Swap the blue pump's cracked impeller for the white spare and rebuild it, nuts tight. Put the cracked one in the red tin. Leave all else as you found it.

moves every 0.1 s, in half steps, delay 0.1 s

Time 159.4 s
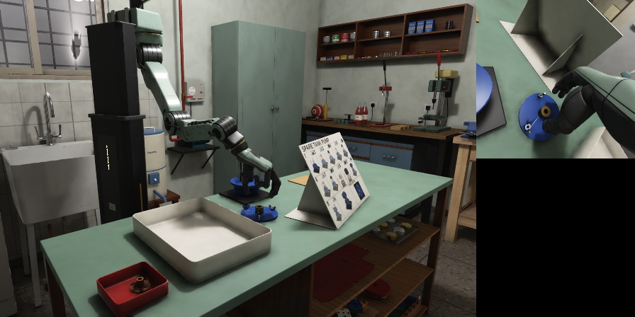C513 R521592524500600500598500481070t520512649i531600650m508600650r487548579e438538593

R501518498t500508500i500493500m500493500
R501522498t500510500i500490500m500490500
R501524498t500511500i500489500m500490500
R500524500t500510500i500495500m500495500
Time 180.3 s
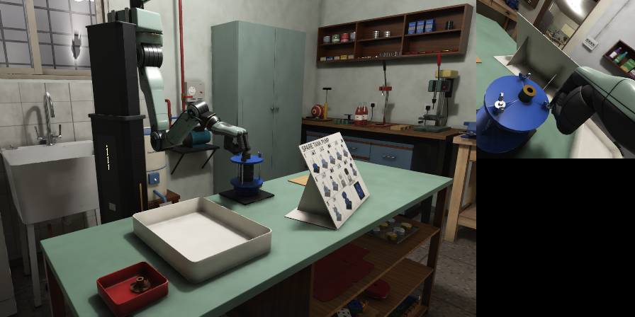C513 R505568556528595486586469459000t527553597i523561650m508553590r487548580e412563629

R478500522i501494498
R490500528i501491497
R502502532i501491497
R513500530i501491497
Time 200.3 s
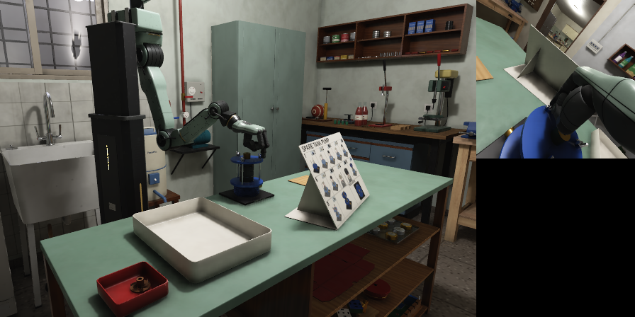C513 R526568572528595487586469459000t527553597i522563651m508553590r487548580e419562632

hold
Ri500499500
R492498497i500495499
R486498497i500496499
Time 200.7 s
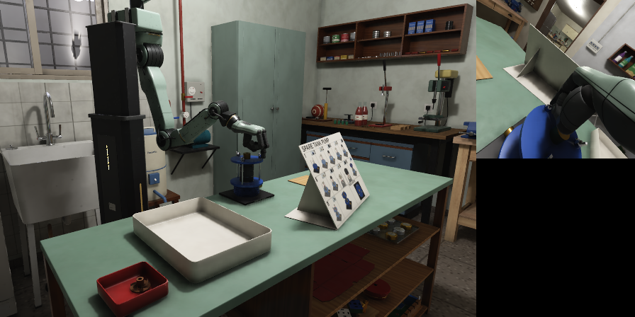C513 R526568572528595487586469459000t527553597i522563651m508553590r487548580e419562632

R484500497i500496499
R486500497i501492498
R485498499i501493498
R485500501i501493498
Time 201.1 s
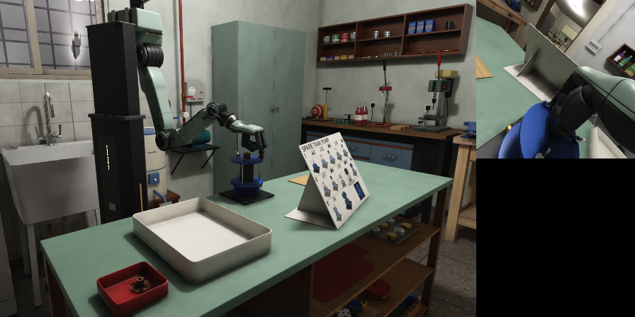C513 R524568571528595486586469459000t527553597i522564651m508553590r487548580e418563632

R484500503i501492498
R485498506i501491497
R485498506
R487500506
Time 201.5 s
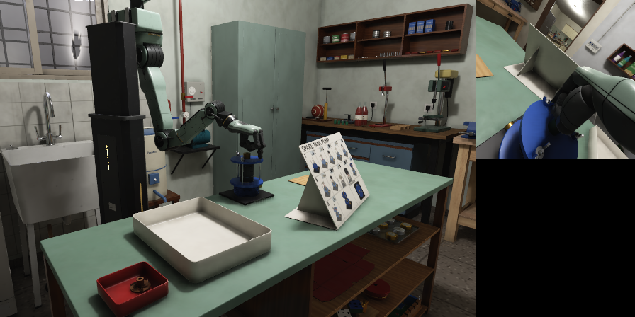C513 R522568572528595486585469459000t527553597i522565651m508553590r487548580e416563633

R487498508i502488496
R488498511i502486496
R490498511i502485495
R497498501
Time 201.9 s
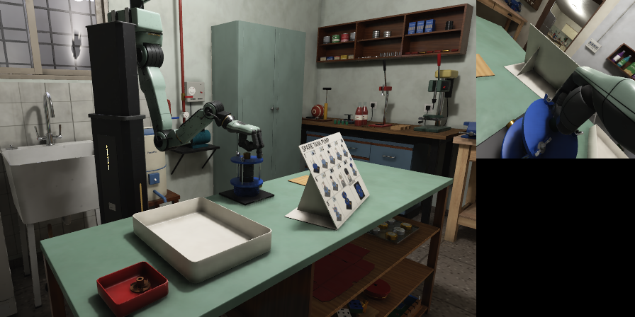C513 R521568573528595486585469458000t527553597i522566651m508553590r487548580e415563634

hold
Ri502485495
Ri503485495
Ri503484494
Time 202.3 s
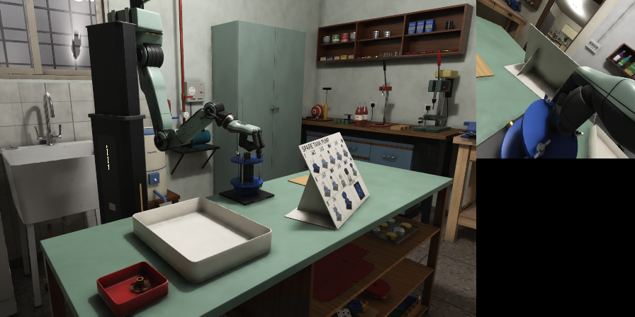C513 R521568572528595486585469458000t527553597i522562650m508553590r487548580e416563633

R494500506500500500500i503482493
hold
R492498506
R492486506501500503500
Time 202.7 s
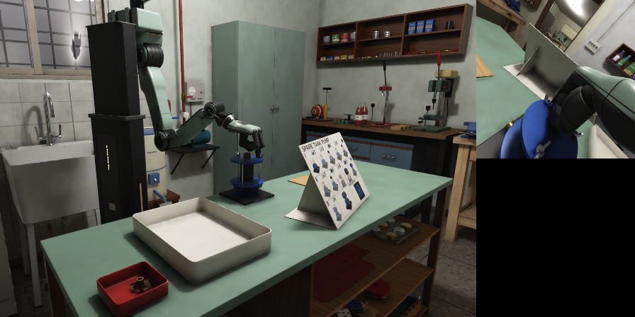C513 R522568572528595486585469458000t527553597i523558649m508553590r487548580e416563633

R492468506504500508500
R485454499506498513500
R476450490510498520500
R458460469514500528500i500498499
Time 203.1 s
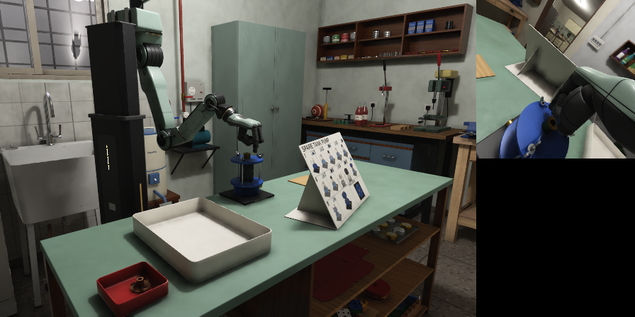C513 R519561572521597489587476457000t527552597i524552647m508553590r487548580e420562630

R442474453515500530500i500502501
R443478455513500524500i500502501
R454472467507500515500i500502501
R472468482503500510500i499503501
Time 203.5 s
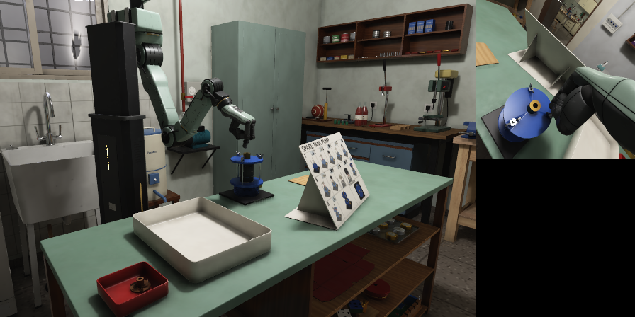C513 R509556564505600498590495456000t527552597i524555648m508553590r487548580e428556618

R489470494
R499482497
R500494500
hold
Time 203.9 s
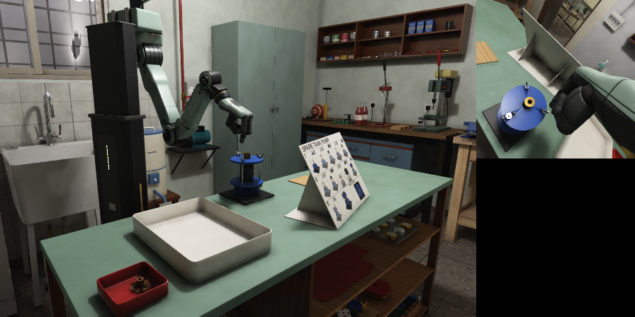C513 R505550562500600500590499456000t527553597i523558649m508553590r487548580e431553614

hold
hold
hold
hold
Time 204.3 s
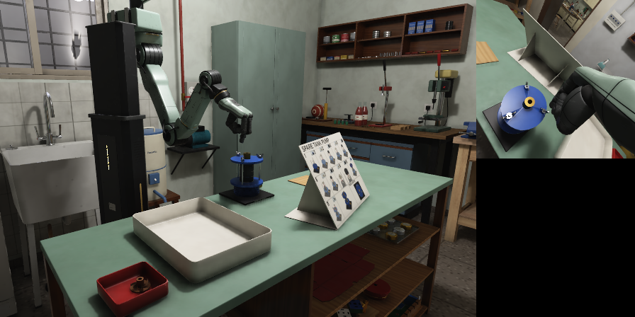C513 R505550562500600500590499456000t527553597i523558649m508553590r487548580e431553614

hold
hold
R498500499
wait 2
R501510498
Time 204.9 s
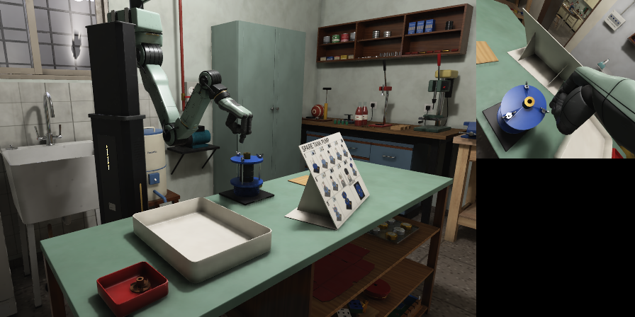C513 R504550562500600500590500456000t527553597i523558649m508553590r487548580e431553614

R503520497
R505514498
R503500497
R503488499
